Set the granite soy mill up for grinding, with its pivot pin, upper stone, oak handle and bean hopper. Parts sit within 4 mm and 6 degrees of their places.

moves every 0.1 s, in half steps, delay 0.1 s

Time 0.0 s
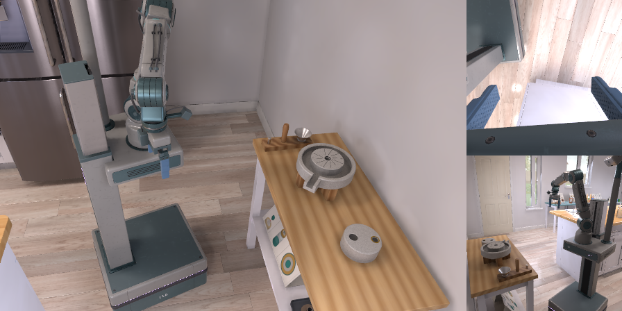C540 R462680448500600500545500411110e454606535

hold
B500500497
B500500490
B500500478
B500500465
B500500454
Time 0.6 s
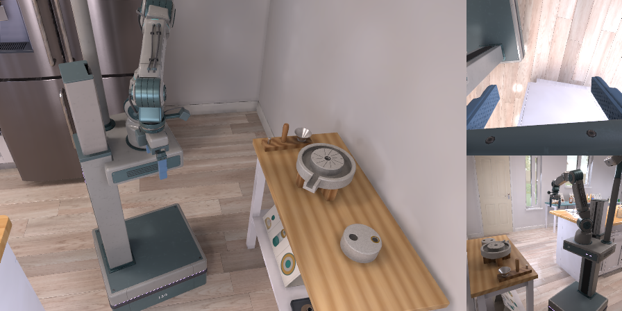C540 R460680447500600500543500410110e454606534

R497500499 B500500445
B500500437
B500500430
B500500423
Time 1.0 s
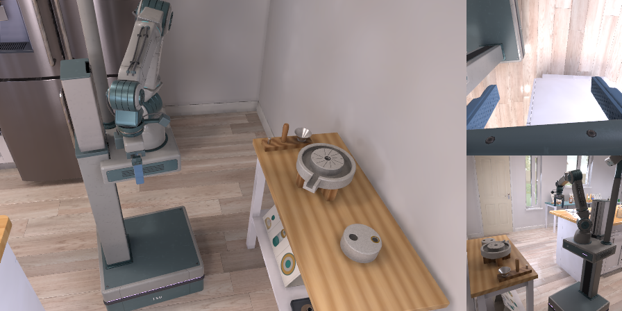C540 R445680442500600500530500404110e452606528

B500500418
B500500414
B500500412
B500500412
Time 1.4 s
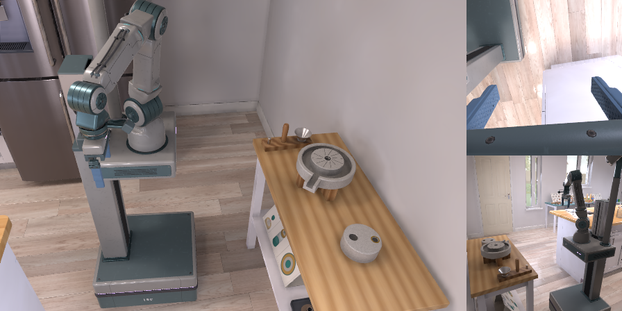C540 R423680439500600500508500400110e448606521

B500500413
B500500416
B500500420
B500500426
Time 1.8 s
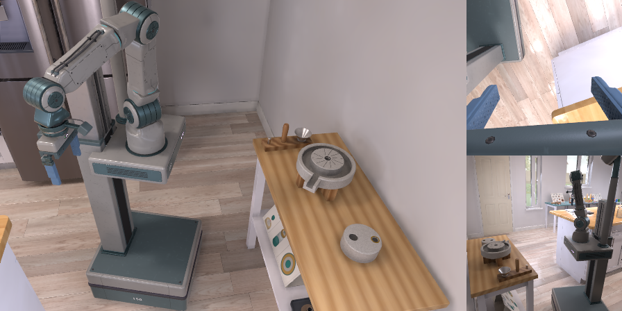C540 R398680440500600500484500401110e442606514

B500500433
B500500441
B500500451
B500500461
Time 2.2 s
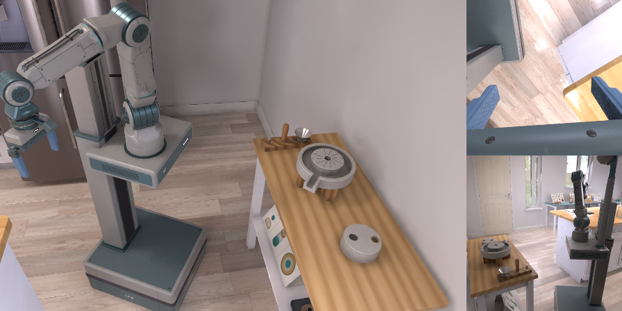C540 R379680446500600500465500406110e437606510

B500500473
R502500499 B500500484
B501500496
B507500510
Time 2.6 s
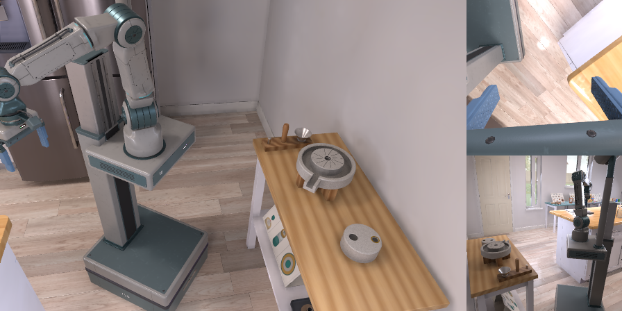C540 R371680450500600500458500409110e434606509

B517500525
R505500497 B528501541
B537502554
B545503565
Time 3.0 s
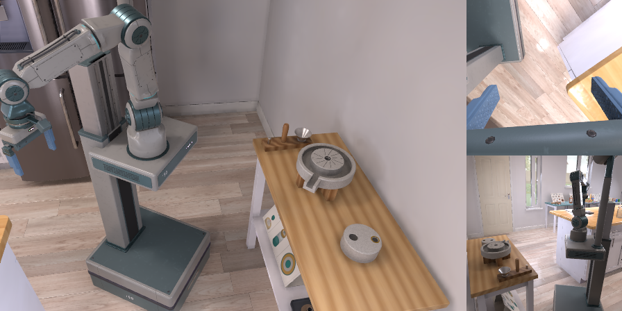C540 R381680445500600500462500407110e441606507

B551503572
B556504577
B558504581
R503498501 B558505582
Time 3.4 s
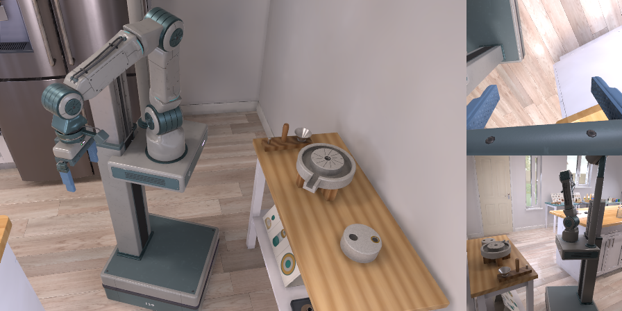C540 R419681433500600500481500402110e466606506

B556504578
B552504573
R498500501 B546503563
B538503554
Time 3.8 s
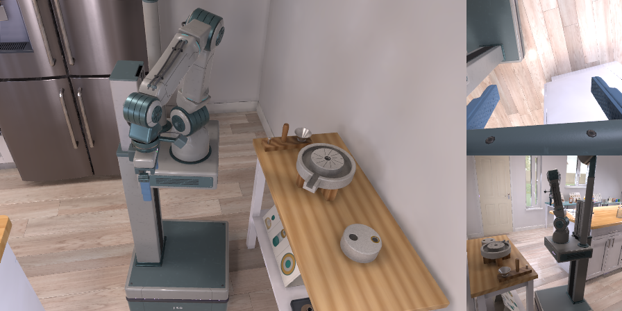C540 R465680429500600500503500400110e494606510

B529502540
R496500500 B520501526
hold
R496500500
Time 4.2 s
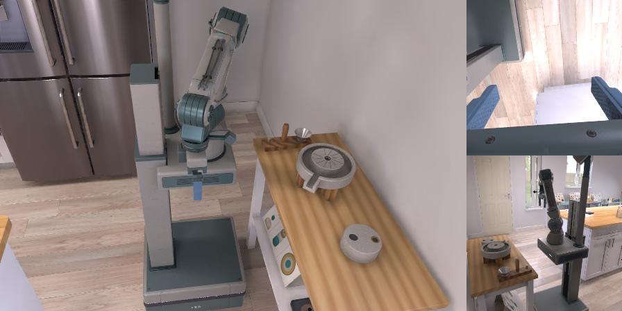C540 R491680431500600500516500401110e509606515

R496500500
hold
hold
hold
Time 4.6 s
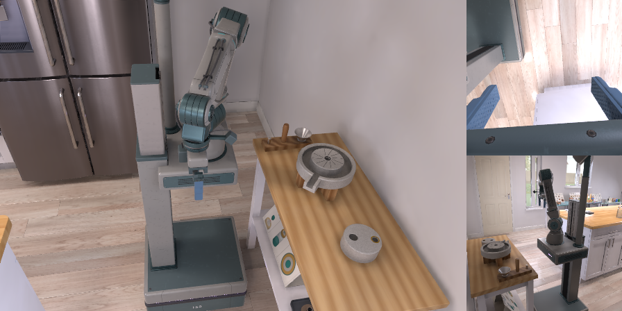C540 R490680431500600500515500401110e509606515

hold
hold
R521500503500500500460 B500500500
R547502506500500500460
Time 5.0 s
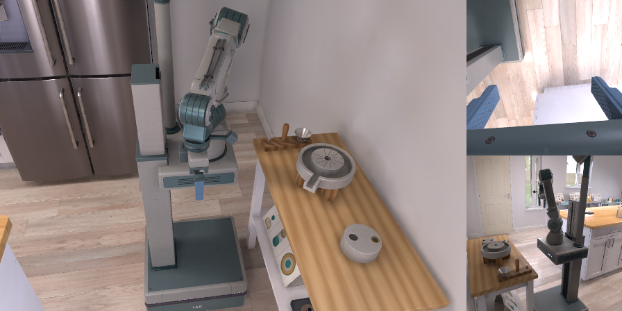C540 R491680431500600500516500401110e509606516

R582504514500500500460
R602506520500498500460
R611506529500498500466
R612506535500498500500
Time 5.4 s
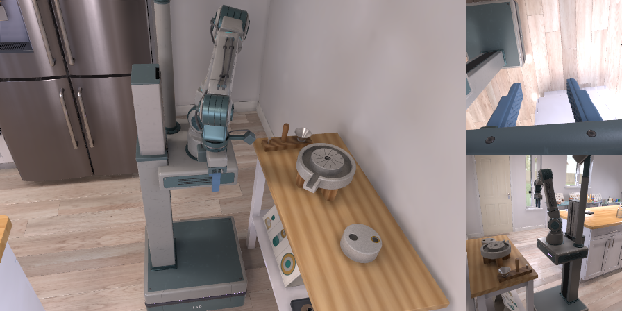C540 R505681433500600500516500401038e509605519

R611504543500498500500
R609506548500496500500e499496525
R605506554500496500500
R603506559499494498500
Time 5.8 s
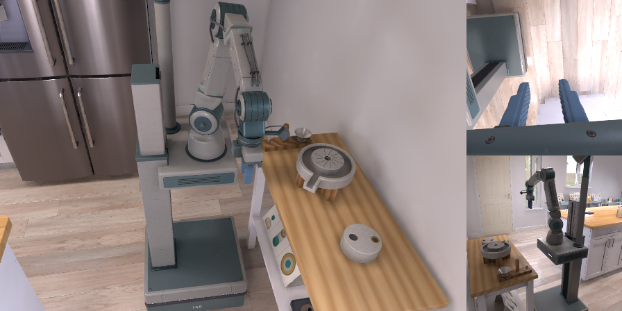C540 R524682440499600500517500402034e508604525

R598506566
R592508572502496499500
R590508577502496499500
R586510583502494499500
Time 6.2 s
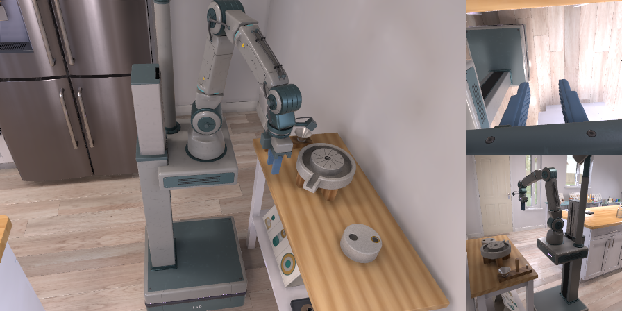C540 R547684454500600500521500402034e506603529

R580508588500494500500
R572508592500494500500
R568510596
R561512601502496499500
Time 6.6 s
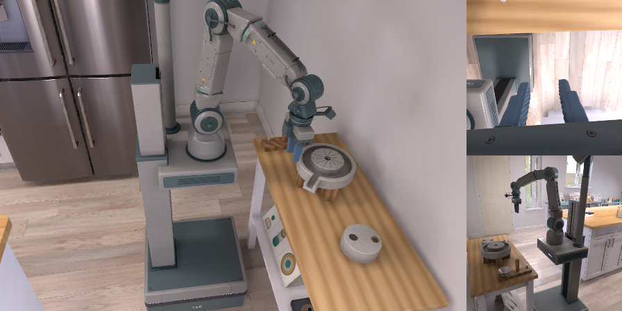C540 R563685471499600499525500403034e504603531

R556512604502494499500
R549512607
R541514609502496499500
R535516612502496499500
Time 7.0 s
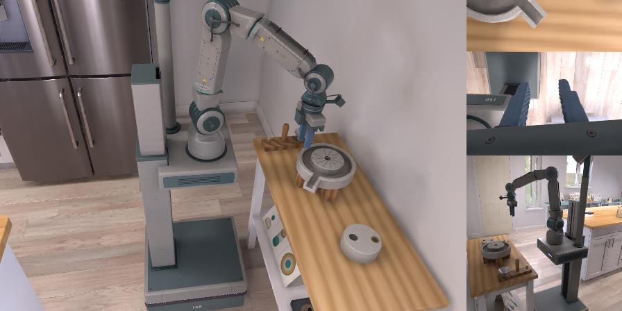C540 R575688491499600500528500404034e502602532

R528518615500494500500
R522518616500494500500
R511518617502494499500
R506520615502496499500
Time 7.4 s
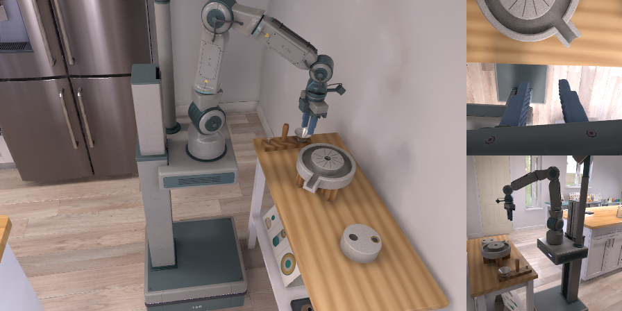C540 R580691511499600499530500405034e501602534

R498524616502496499500
R490528615500496500500
R482532612500494500500
R477534610502494499500
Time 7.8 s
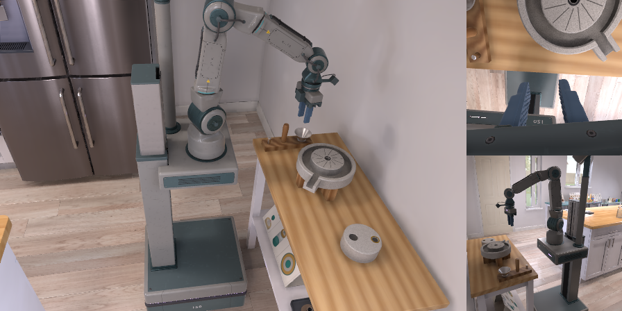C540 R581696537500600500534500406034e501602536

R469538608502494499500
R463544604
R457552596500496500500
R454560590501496502500
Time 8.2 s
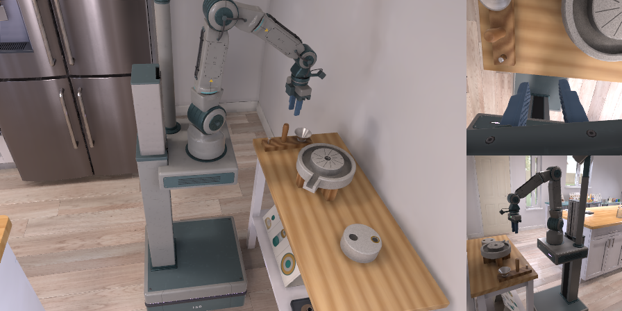C540 R575704559500600500537499407034e501602539

R454570580503494501500
R456580570
R461594554500496500500e533512560
R468602544500498500500
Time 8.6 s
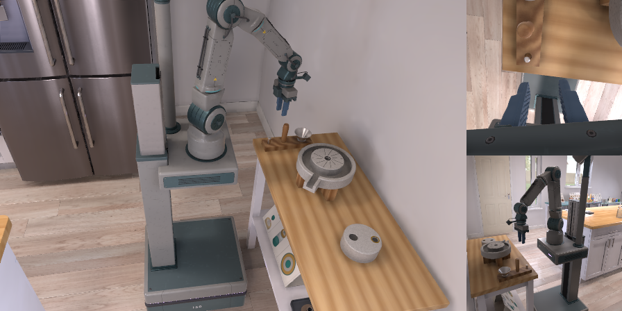C540 R567718576500600500540500408034e506603546

R478610528
R487608515
R495592503
R498566501
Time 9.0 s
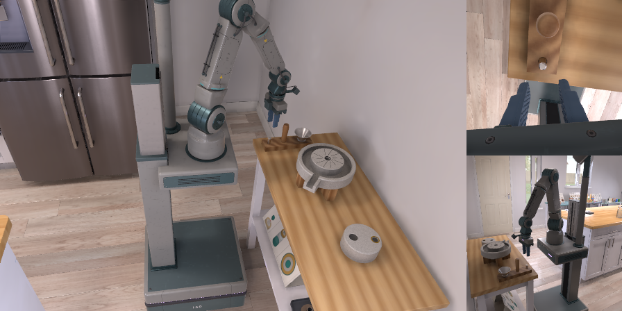C540 R562739582500600500541500409034e516608561

R499534498
R500512500
hold
hold
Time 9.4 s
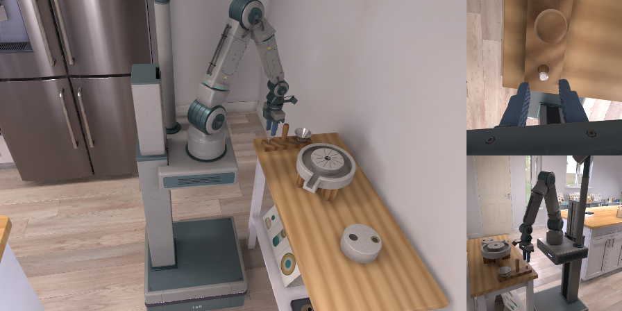C540 R561748582500600500541500409034e523612566

hold
R500530500
R500560500
R499570498
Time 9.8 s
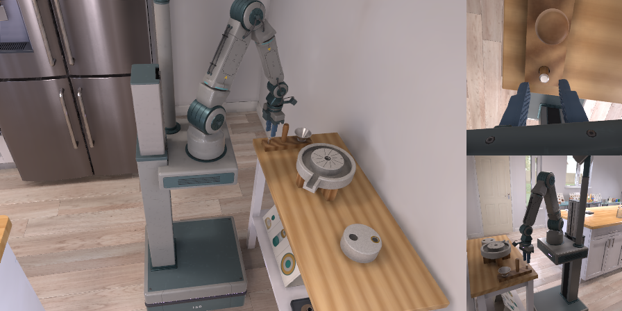C540 R561752583500600500541500409034e524613567

R500552500
R497528499
hold
hold
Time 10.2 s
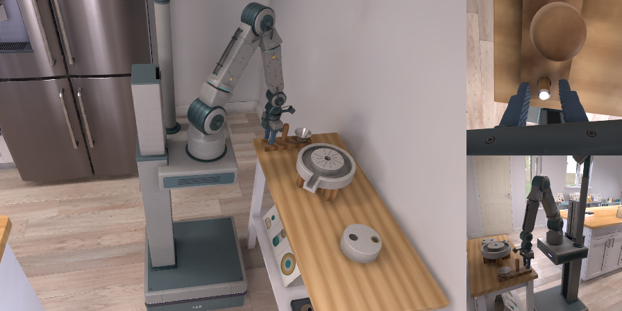C540 R561761583500600500541500409034e534619572

hold
R500500500500498500466
hold
R500500500500500500500
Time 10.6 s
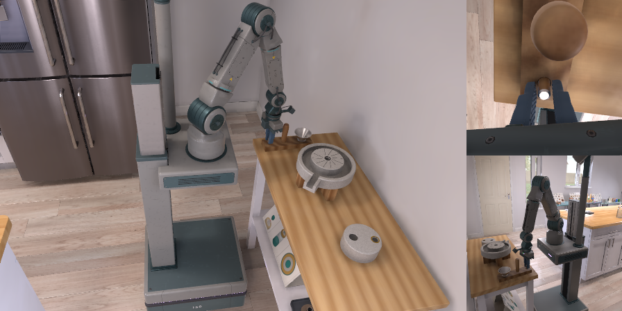C540 R561761583500600500541500409013e534619572

hold
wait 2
R500480500
R502460499
R501440497
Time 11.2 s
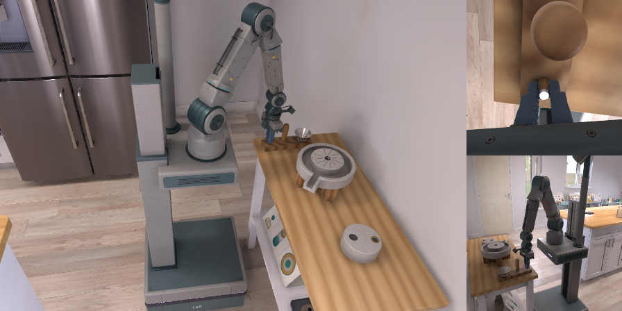C540 R561760583500600500541500409013e533619572

R506434493
R522432476
R542434458
R558440439
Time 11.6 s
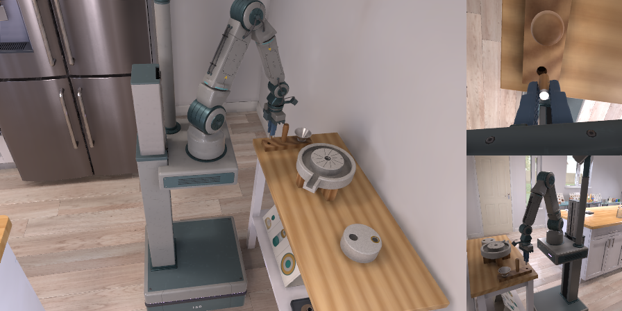C540 R563747581500600500541500409013e523612565

R565446432
R569452427
R570456425
R571460422
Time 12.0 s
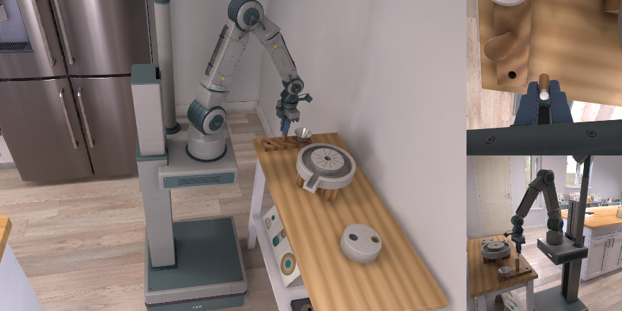C540 R575736568500600500541500409013e522609555

R571462422e519504484
R574466423
R574468423
R575472420
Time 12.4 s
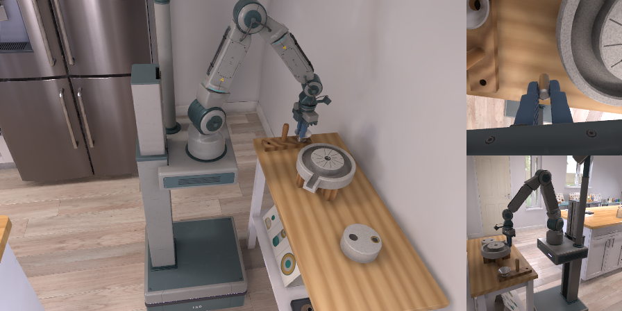C540 R589728552500600500541500409013e526609551

R574476418
R573486421
R569496427
R553512444
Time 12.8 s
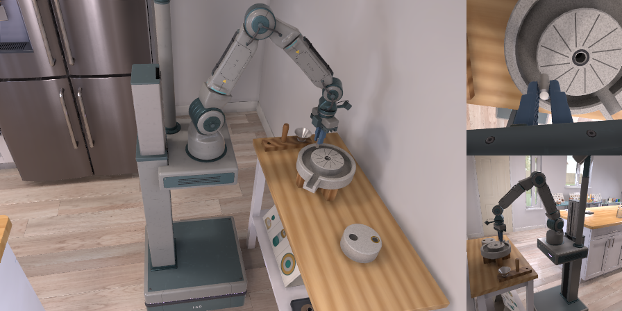C540 R604723536499600500541500409013e534613548

R534522464
R515518484
hold
hold
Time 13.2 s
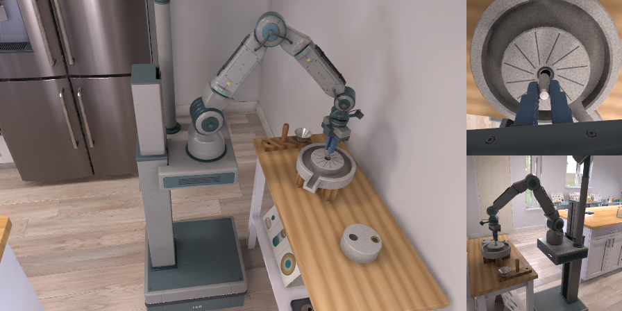C540 R612726528499600500541500409013e543617546

hold
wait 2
R500500500
R502504499
R502508499
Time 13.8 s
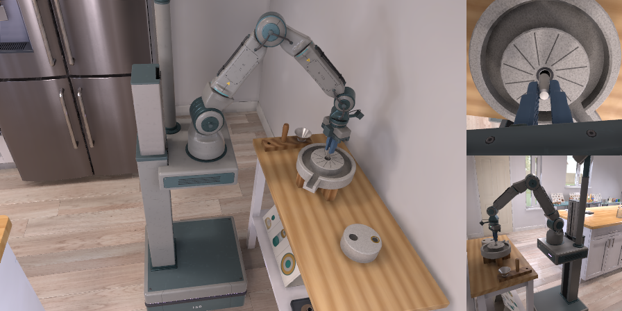C540 R612726528500600500541500409013e543617546

R502510499
R500512500
R500512500
R498512501
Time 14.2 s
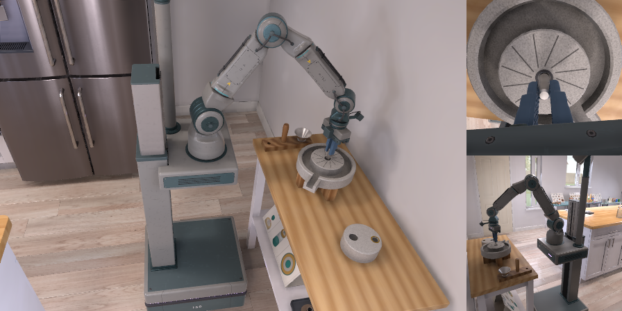C540 R612728528500600500541500409013e544618546

R500512500
R500514500
R500512500
R500512500
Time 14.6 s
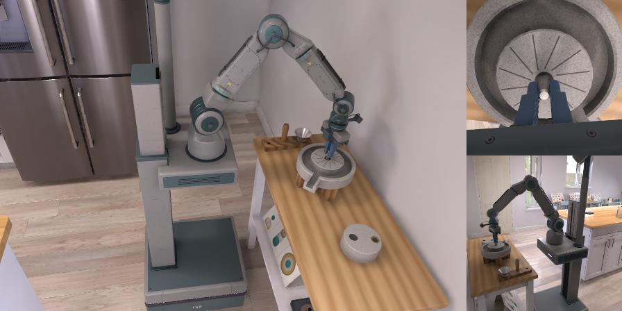C540 R612731527500600500541500409013e545619546

R500512500
R500512500
R500512500
R500512500
